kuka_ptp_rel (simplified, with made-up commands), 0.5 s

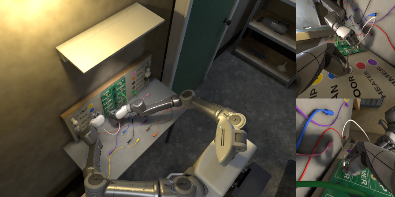R joints 60 23 -81 63 -4 -2 5, 805 73 71, 85 16 -51, -18 98 1, 3, tips 16 37 135, 17 64 136, 7 49 67, -11 47 60. L joints 73 60 -98 85 31 13 -15, 808 202 181, 83 -16 -53, 19 98 0, 2, tips 16 -38 134, 17 -65 136, 7 -48 67, -11 -47 61. Torso joints 808. Base. Camera 113 529 1492, 35 -43 -83, -72 -69 6

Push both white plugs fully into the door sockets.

R: GRIP(8.3)
R: SET_thumb({thumb_x -0.3, thumb_y -2.5, thumb_z 0.0})
R: SET_index({index_x -0.1, index_y 4.3, index_z 0.1})
R: SET_middle({middle_x 0.1, middle_y -1.5, middle_z 8.7})
R: SET_ring({ring_x 0.0, ring_y -2.6, ring_z 9.5})
L: GRIP(9.2)
L: SET_thumb({thumb_x -1.4, thumb_y 3.7, thumb_z 0.1})
L: SET_index({index_x -0.6, index_y -1.9, index_z -0.4})
L: SET_middle({middle_x -0.4, middle_y 1.1, middle_z 8.6})
L: SET_ring({ring_x 0.0, ring_y 2.6, ring_z 9.5})
